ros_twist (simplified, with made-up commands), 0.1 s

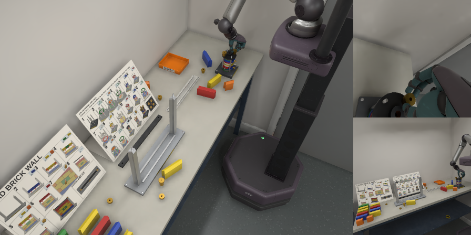R 387 -122 152, 0 0 -100, -44 -90 0, 17, tips 16 32 124, 24 64 125, 6 65 125, -10 41 65, -21 39 58. Base. Camera -60 1315 1258, 33 -56 -76, -86 -51 0

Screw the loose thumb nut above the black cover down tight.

twist: {linear: {x: 0.000, y: 0.000, z: 0.000}, angular: {x: 0.00, y: 0.01, z: -0.35}}
gripper: {position: 0.001}
thumb: {thumb_x: 0.000, thumb_y: 0.000, thumb_z: 0.000}
index: {index_x: 0.000, index_y: 0.000, index_z: 0.000}
middle: {middle_x: 0.000, middle_y: 0.000, middle_z: 0.000}
ring: {ring_x: 0.000, ring_y: 0.000, ring_z: -0.011}
little: {little_x: 0.000, little_y: 0.000, little_z: 0.000}
cmd_vel: {linear: {x: 0.000, y: 0.000}, angular: {z: 0.00}}
